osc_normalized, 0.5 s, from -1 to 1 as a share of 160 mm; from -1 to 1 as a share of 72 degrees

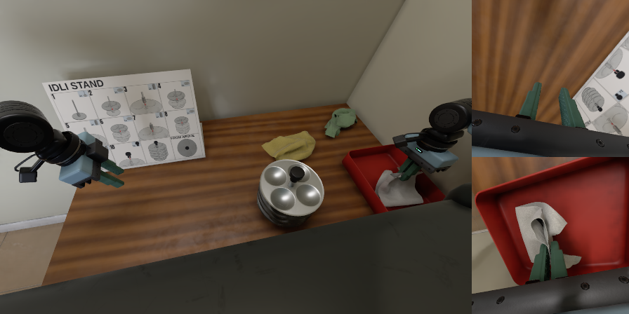R 342 -574 75, -18 0 -98, 98 -1 -18, 5. L 457 241 144, 5 -25 -97, 99 16 1, 30. Base. Camera 156 -14 562, 58 -12 -80, -20 -98 0

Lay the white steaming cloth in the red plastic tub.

[0.146, -0.008, -0.192, 0.003, 0.056, -0.001, 0.88, 0.000, 0.000, 0.000, 0.000, 0.000, 0.000, 0.46, 0.000, 0.000, 0.000]
